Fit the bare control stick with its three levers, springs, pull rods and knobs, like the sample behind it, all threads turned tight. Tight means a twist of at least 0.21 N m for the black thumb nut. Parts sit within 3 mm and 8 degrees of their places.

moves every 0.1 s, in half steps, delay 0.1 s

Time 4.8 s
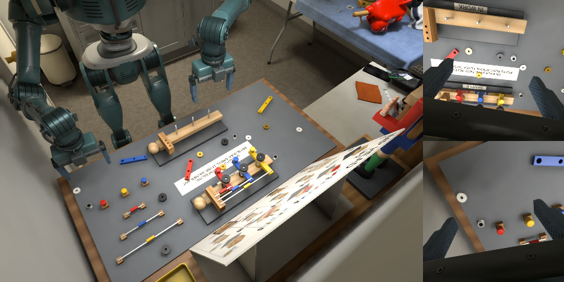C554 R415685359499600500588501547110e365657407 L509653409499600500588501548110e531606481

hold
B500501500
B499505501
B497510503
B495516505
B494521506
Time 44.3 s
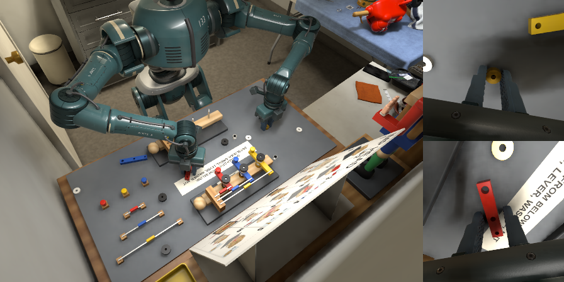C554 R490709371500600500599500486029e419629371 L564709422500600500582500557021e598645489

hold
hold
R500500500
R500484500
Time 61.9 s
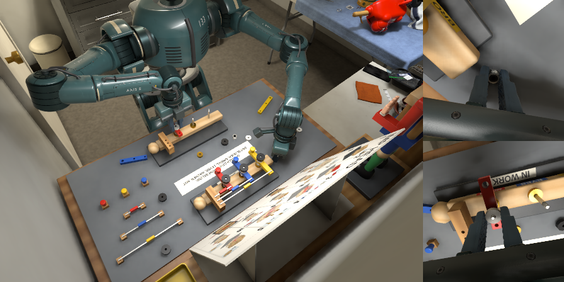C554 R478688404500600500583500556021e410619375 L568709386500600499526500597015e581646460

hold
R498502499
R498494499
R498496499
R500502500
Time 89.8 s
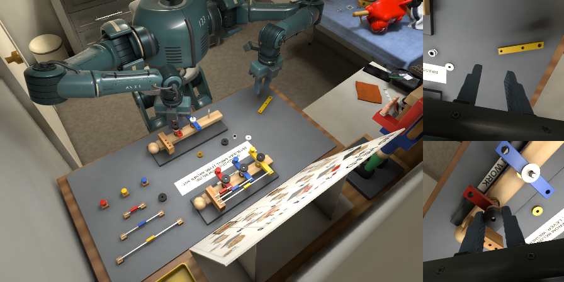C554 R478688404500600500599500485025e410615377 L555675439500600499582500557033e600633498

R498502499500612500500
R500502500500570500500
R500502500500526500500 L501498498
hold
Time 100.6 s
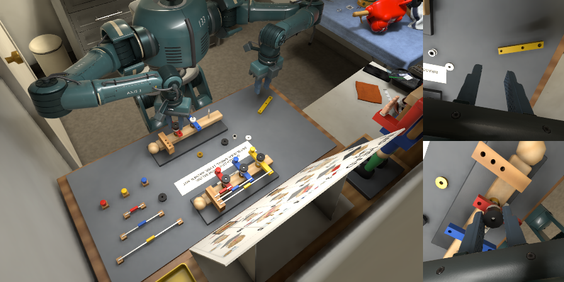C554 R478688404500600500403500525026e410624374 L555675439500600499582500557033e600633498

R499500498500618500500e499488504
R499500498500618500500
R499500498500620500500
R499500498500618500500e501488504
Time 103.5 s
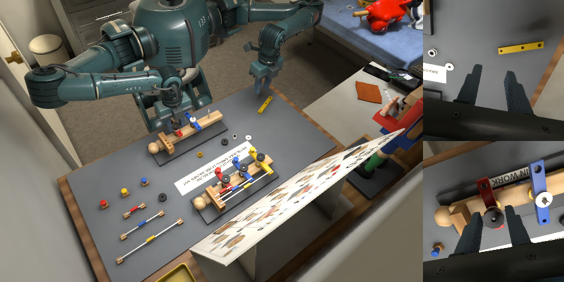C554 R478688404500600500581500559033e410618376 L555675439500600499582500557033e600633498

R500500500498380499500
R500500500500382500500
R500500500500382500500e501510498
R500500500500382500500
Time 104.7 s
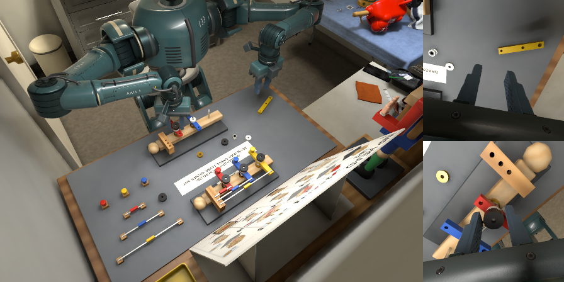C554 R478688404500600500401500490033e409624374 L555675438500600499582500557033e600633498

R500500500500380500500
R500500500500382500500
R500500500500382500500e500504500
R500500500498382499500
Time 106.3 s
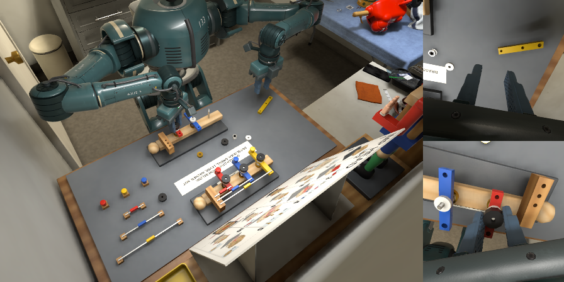C554 R478688404500600500450500413027e410626374 L555675439500600499582500557033e600633498

R501500498500618500500e500494500
R501500498500620500500
R501500498500618500500e499488502
R501500498500620500500
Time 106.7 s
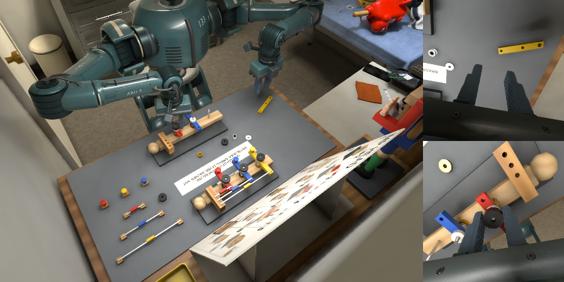C554 R478688404500600500400500492027e410624374 L555675439500600499582500557033e600633498

R501500498500618500500
R499500498500618500500e497488503
R499500498500620500500
R499500498500620500500
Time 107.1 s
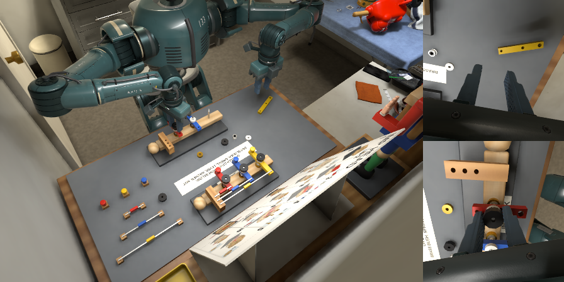C554 R478688404500600500430500571027e410622375 L555675439500600500582500557033e600633498

R499500498500620500500e499488504
R499500498500618500500
R498500499500618500500
R498500499500618500500e501488504
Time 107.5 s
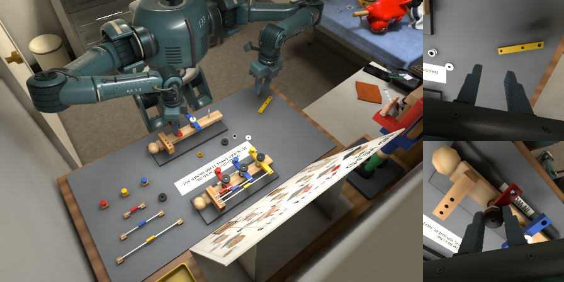C554 R478688404500600500499500600027e410620375 L555675439500600499582500557033e600633498

R498500499500618500500
R498500499500618500500
R498500499500618500500e501486504
R500500500500620500500
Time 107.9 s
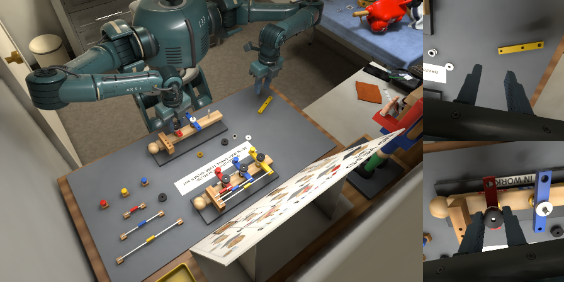C554 R478688404500600500582500558027e410618376 L555675439500600499582500557033e600633498

R500500500500620500500
R500500500500618500500e499490502
R500500500500616500500
R500500500501610498500e500484506
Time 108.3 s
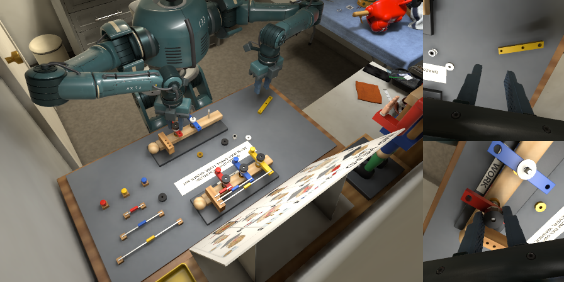C554 R478688404500600500597500474027e411616377 L555675438500600499582500557033e600633498

R500500500501572498500
R500500500500526500500
hold
R500500500500500500500
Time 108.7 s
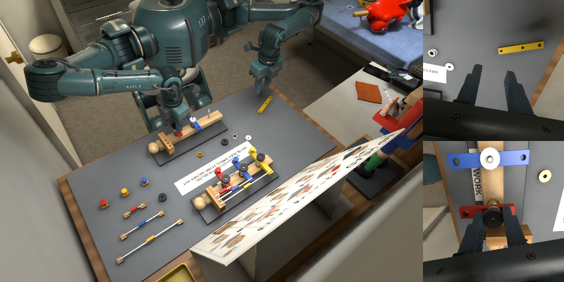C554 R478689404500600500570500429027e411613377 L555675438500600499582500557033e600633498

R500500500500492500510
R500500500500452500506
R500500500500408500500
R500500500500386500500e497510497
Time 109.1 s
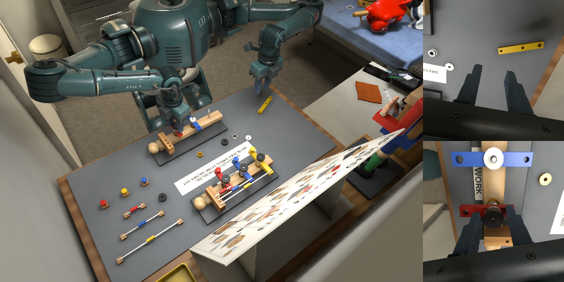C554 R478689404500600500580500440035e411614377 L555675438500600500582500557033e600633498

R500500500500380500500
R500500500500380500500
R501500498500382500500e499512496
R500500500500382500500
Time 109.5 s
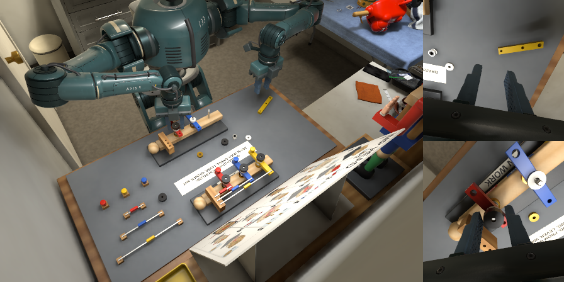C554 R478688404500600500598500521033e410617376 L555675439500600499582500557033e600633498

R500500500500380500500e499508498
R500500500500380500500
R500500500500380500500
R500500500500380500500e499508498
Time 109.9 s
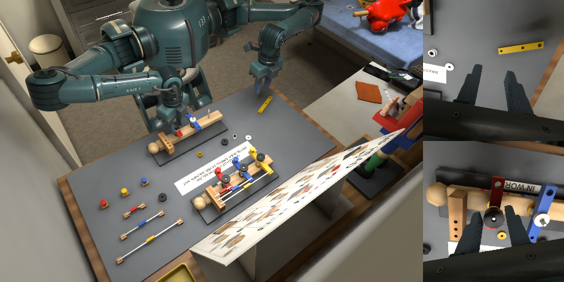C554 R478688404500600500547500589033e410619375 L555675438500600500582500557033e600633498

R500500500500382500500
R500500500498380499500
R500500500498380499500e499508498
R500500500500380500500
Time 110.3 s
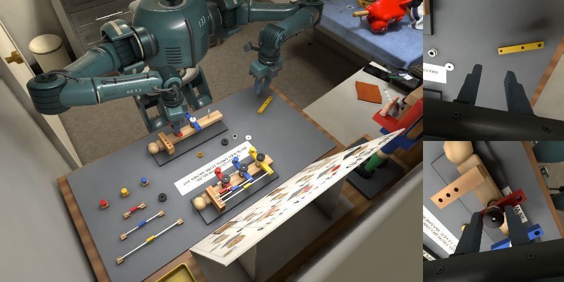C554 R478688404500600500462500592033e410622375 L555675439500600499582500557033e600633498

R500500500500380500500e501506498
R500500500500380500500
R500500500500380500500
R500500500500380500500e500504500
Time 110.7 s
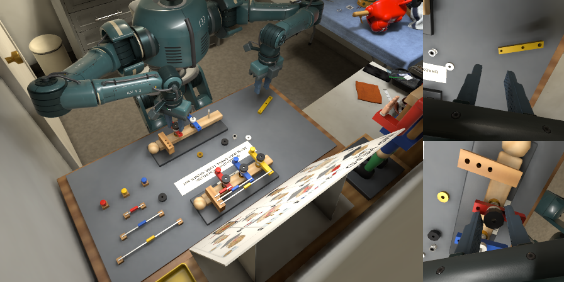C554 R478688404500600500404500529033e410623374 L555675438500600499582500557033e600633498

R500500500500380500500
R500500500498382499500
R500502500500382500500
R500500500500380500500e499508498
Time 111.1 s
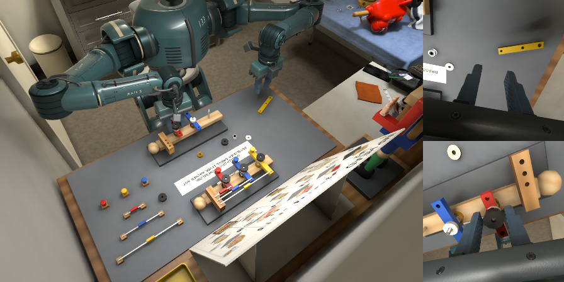C554 R478688404500600500411500455033e410625374 L555675439500600500582500557033e600633498

R500500500500390500500
R500500500500430500500
R500500500500472500500
hold
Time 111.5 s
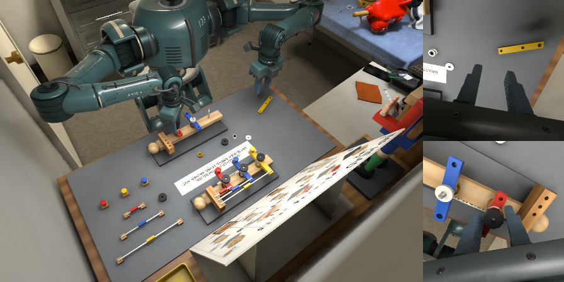C554 R478689404500600500475500403033e410627373 L555675438500600499582500557033e600633498

R500500500
R500500500500508500467
R500500500500548500500e498490501
R500500500500592500500
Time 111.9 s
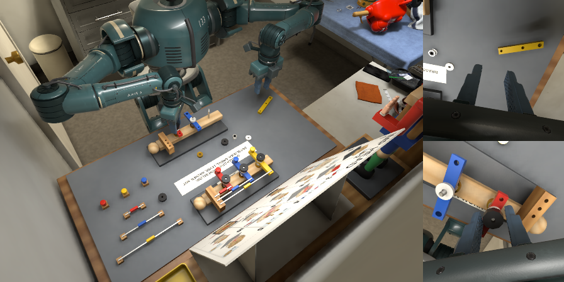C554 R478688404500600500475500403029e410627373 L555675438500600500582500557033e600633498

R501500498500612500500
R500500500500616500500e499490502
R500500500500616500500
R500500500500616500500
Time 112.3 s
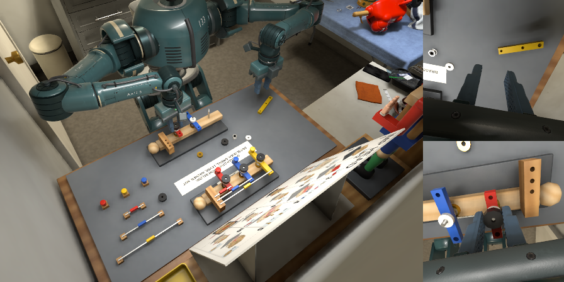C554 R478688404500600500416500446026e410625374 L555675438500600499582500557033e600633498

R500500500500618500500e499490502
R500500500500616500500
R500500500500616500500
R500500500500616500500e499490502
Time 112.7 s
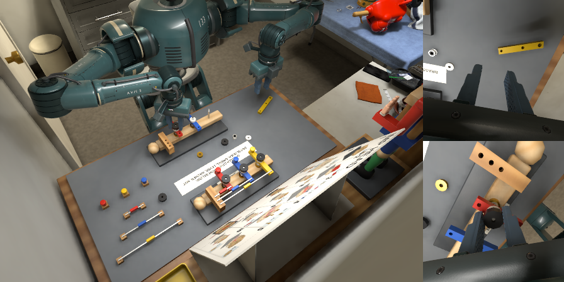C554 R478689404500600500404500528026e410623374 L555675439500600499582500557033e600633498

R500500500500616500500
R500500500500616500500e499490502
R500500500500618500500
R500500500500616500500e499490502
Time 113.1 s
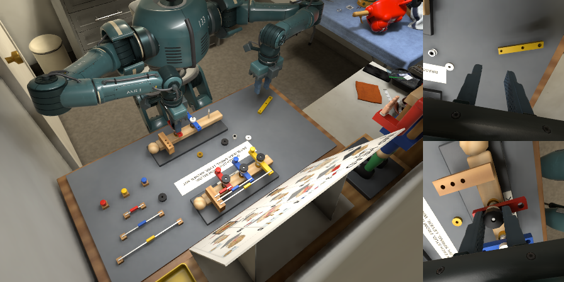C554 R478689404500600500458500591026e410622375 L555675438500600500582500557033e600633498

R500500500500616500500
R500500500500610500500e499490502
R501500498501570498500
R501500498501526498500
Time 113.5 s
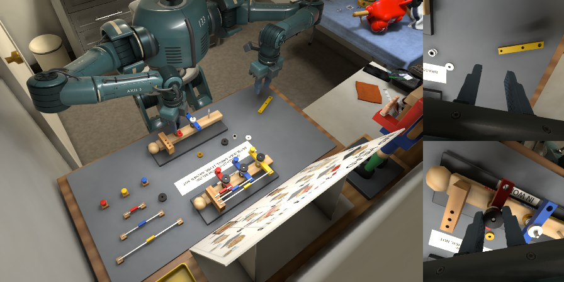C554 R478689404500600500539500592025e410620375 L555675438500600499582500557033e600633498

hold
hold
R500500500500520500500
R500500500500540500500
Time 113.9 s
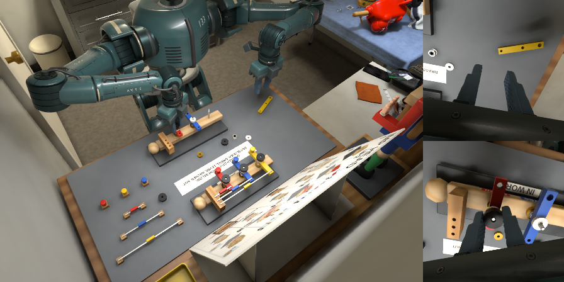C554 R478689404500600500549500587025e410620375 L555675439500600499582500557033e600633498

R500500500500548500500e499492502
R501500498500550500500
R501500498500550500500
R501500498500546500500
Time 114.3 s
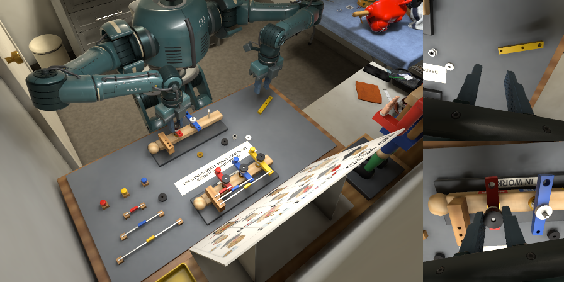C554 R478689404500600500574500567025e410618376 L555675439500600499582500557033e600633498

R500500500500530500500
R500500500500514500500
hold
hold
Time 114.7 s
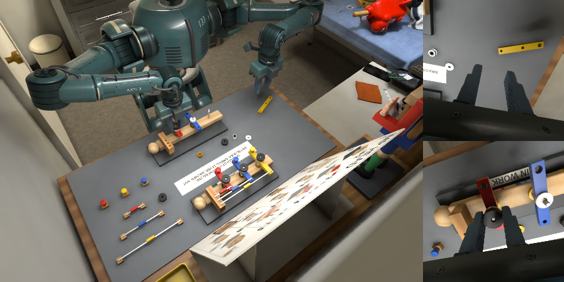C554 R478689404500600500587500550025e410618376 L555675438500600500582500557033e600633498

R500500500500502500513
hold
hold
hold
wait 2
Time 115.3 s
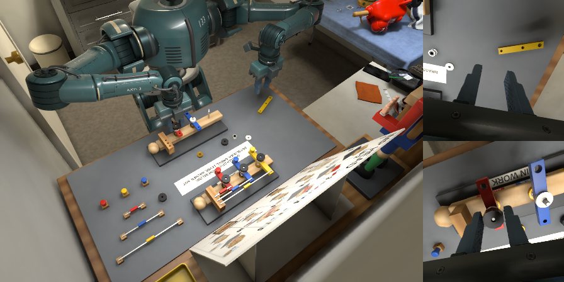C554 R478689404500600500587500549035e410618376 L555675438500600499582500557033e600633498

R500496500
R500480500
R503460497e493480508
R527454479500496500500e513474506
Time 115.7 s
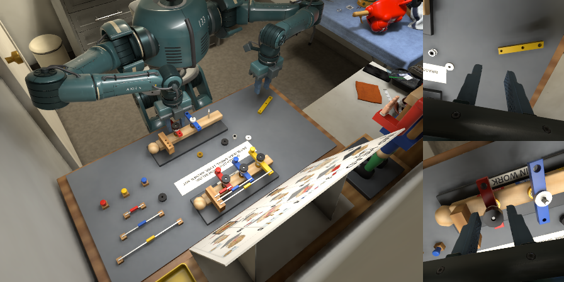C554 R478687404500600500587500549038e410618376 L555675438500600500582500557033e600633498

R556462460500494500500e538478499
R577482446500492500500e559490491
R580506442500490500500e567502487
R567538451500490500500e561516485
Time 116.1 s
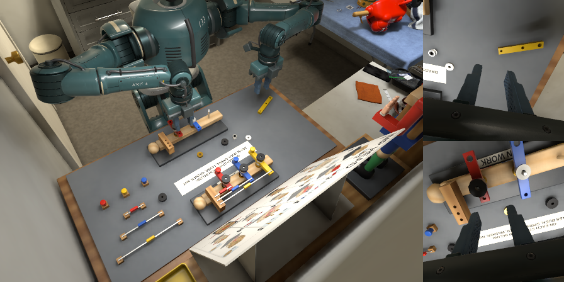C554 R488679396500600500585500552038e417614376 L555675439500600500582500557033e600633498

R548566466500492500500e550528486
R524584482e531534486
R508588494499498498500
R500574500
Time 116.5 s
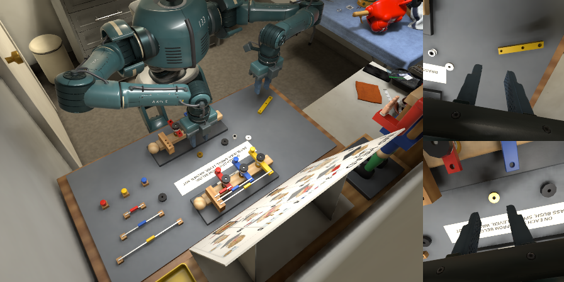C554 R499691389499600501582500557038e428618373 L555675438500600500582500557033e600633498

R499552502
R500526500
R500508500
hold
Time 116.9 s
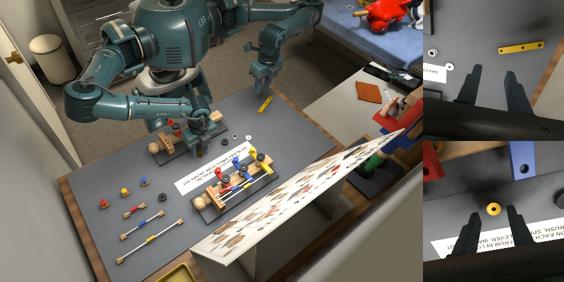C554 R499703389500600500582500557038e430624371 L555675438500600499582500557033e600633498

hold
R500512500
R500522500
R500526500
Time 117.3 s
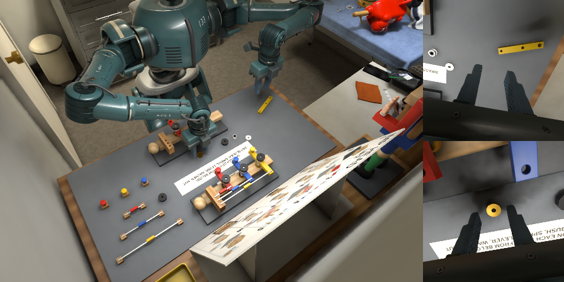C554 R499705389500600500582500557038e430625371 L555675439500600499582500557033e600633498

R502522501
R500516500
R500512500
hold
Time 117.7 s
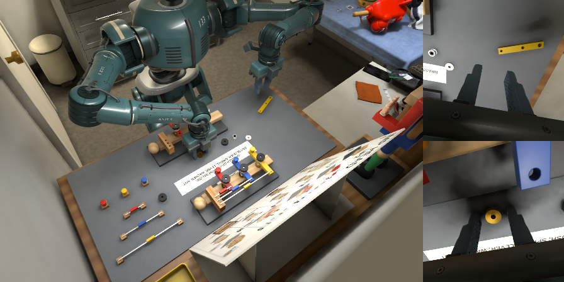C554 R499709389500600500582500557038e431627371 L555675438500600500582500557033e600633498

hold
R500502500500500500462
hold
hold
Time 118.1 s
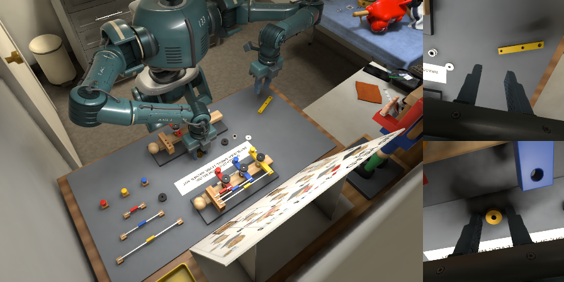C554 R499709389500600500582500557035e431627371 L555675438500600499582500557033e600633498

hold
hold
hold
R500498500
R500482500
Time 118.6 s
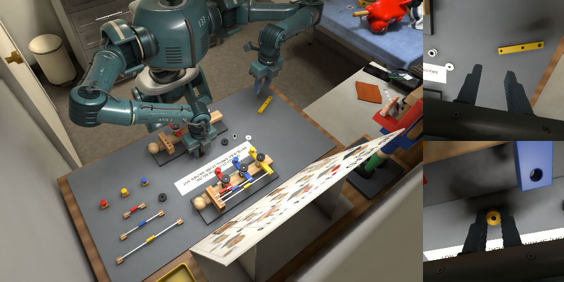C554 R499709389500600500582500557020e431627371 L555675438500600499582500557033e600633498

R500458500e492474506
R500430500
R499410502
R501402504
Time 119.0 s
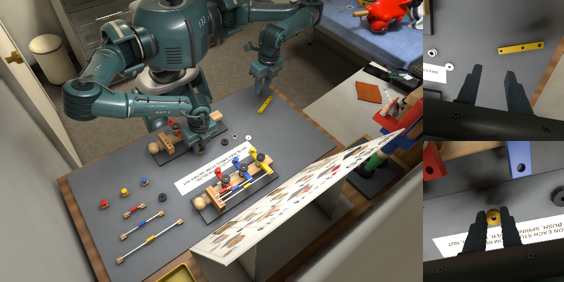C554 R499698389501600500582500557020e429623372 L555675438500600500582500557033e600633498

R502406513
R512430545e514456515
R519458577
R524474595
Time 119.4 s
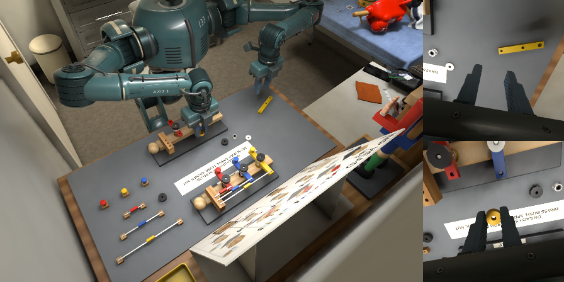C554 R500681395501600500582500557020e428614374 L555675438500600500582500557033e600633498

R523482597502502501500
R521486592
R520488581
R517490563
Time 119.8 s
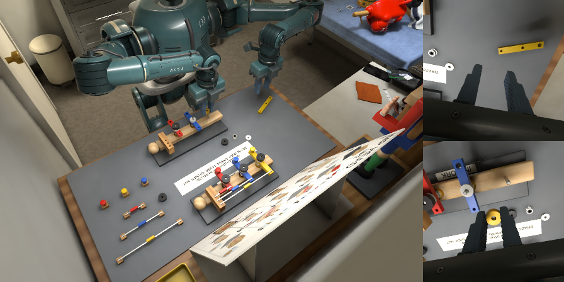C554 R505677415500600500582500557020e440608378 L555675438500600500582500557033e600633498

R510492543
R504496520500500500500
Re505490506
hold
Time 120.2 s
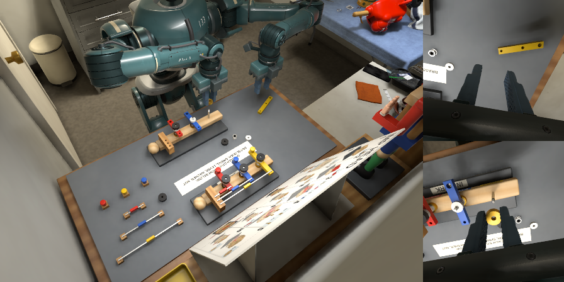C554 R507676423500600500582500557020e447605381 L555675438500600500582500557033e600633498

R500500500
R499502502
R499514504
R496526505
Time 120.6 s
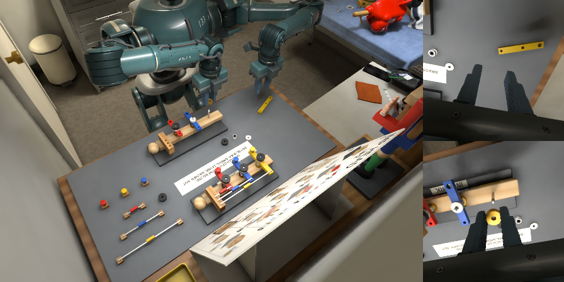C554 R507676423500600500582500557020e447604381 L555675438500600500582500557033e600633498

R497534503
R498536501
R499534502
R499530502
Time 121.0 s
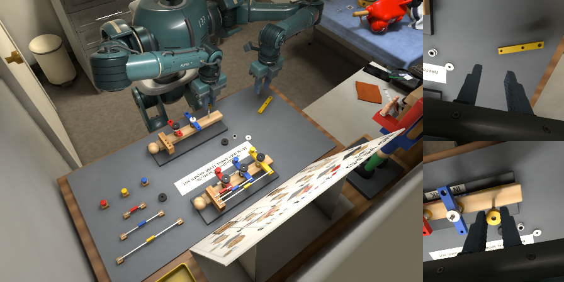C554 R507683424500600500582500557020e449607380 L555675438500600500582500557033e600633498

R500524500
R500520500
R500514500
R500508500
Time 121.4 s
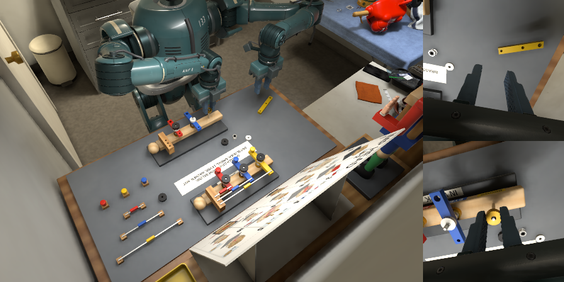C554 R507689424500600500582500557020e451609379 L555675438500600500582500557033e600633498

hold
hold
hold
R500514500
R500528500
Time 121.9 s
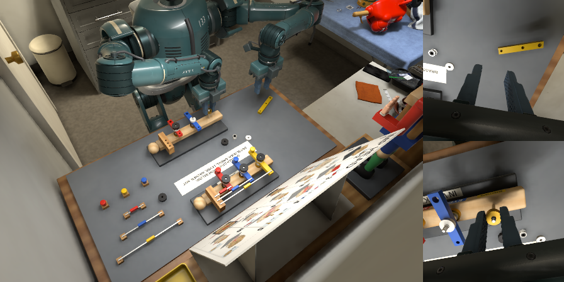C554 R507689424500600500582500557020e451610379 L555675438500600499582500557033e600633498

R500536500
R500534500
R500526500e508506500
R498516499
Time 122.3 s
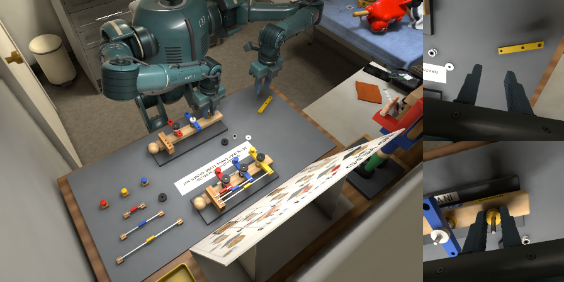C554 R507695424500600500582500557020e454613379 L555675438500600500582500557033e600633498

R500506500
R500502500
hold
hold
R500502500500500500514
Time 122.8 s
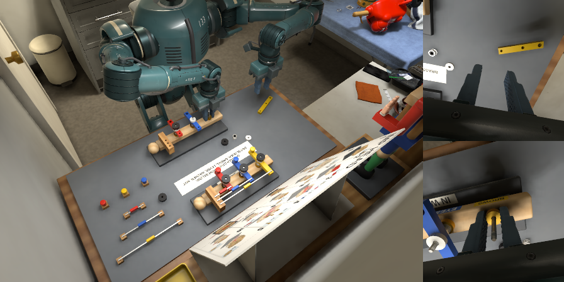C554 R507698424500600500582500557020e454613379 L555675438500600499582500557033e600633498

hold
hold
hold
R498490499
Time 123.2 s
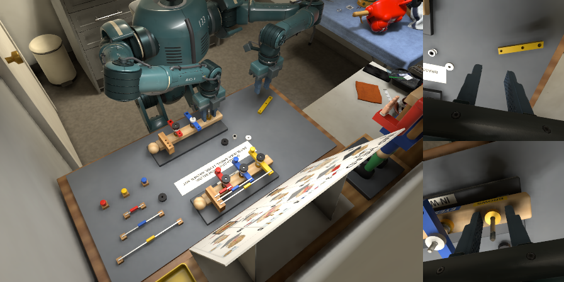C554 R507698424500600500582500557033e455613379 L555675439500600499582500557033e600633498

R498470499
R500448500
R500434500
R500430500
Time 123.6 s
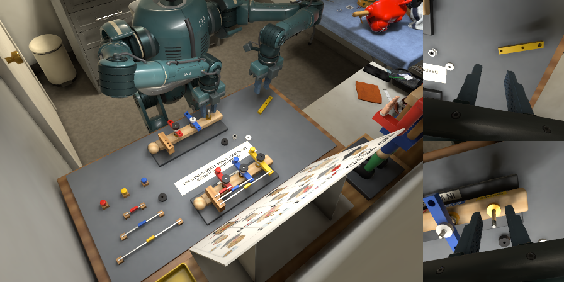C554 R506692424500600500582500557034e452611379 L555675438500600500582500557033e600633498

R500436500
R500448500
R501460498e489480509
R501474498
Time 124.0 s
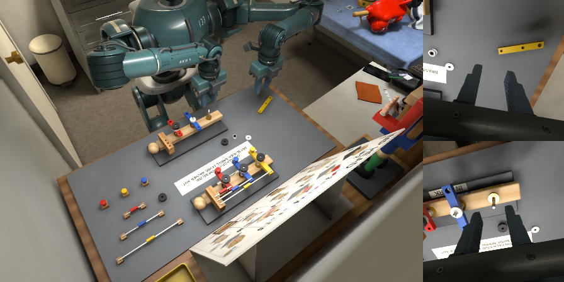C554 R506678424500600500582500557034e448606380 L555675438500600500582500557033e600633498

hold
hold
hold
B496500500
B486500500
